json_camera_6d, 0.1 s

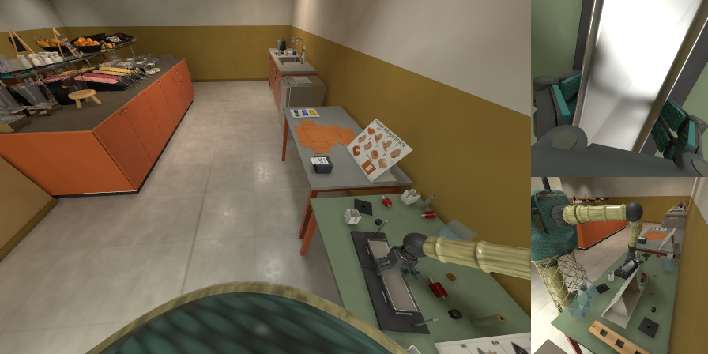R 567 427 811, 0 75 66, -100 -5 5, 100. Base. Head 23 43. Camera 1653, 0 -73 -69
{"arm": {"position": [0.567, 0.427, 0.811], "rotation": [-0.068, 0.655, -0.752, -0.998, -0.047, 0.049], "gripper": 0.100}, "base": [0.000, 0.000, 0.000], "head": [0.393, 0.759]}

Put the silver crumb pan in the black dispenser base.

{"arm": {"position": [0.565, 0.428, 0.813], "rotation": [-0.068, 0.655, -0.753, -0.998, -0.047, 0.049], "gripper": 0.094}, "base": [0.000, 0.000, 0.000], "head": [0.393, 0.759]}
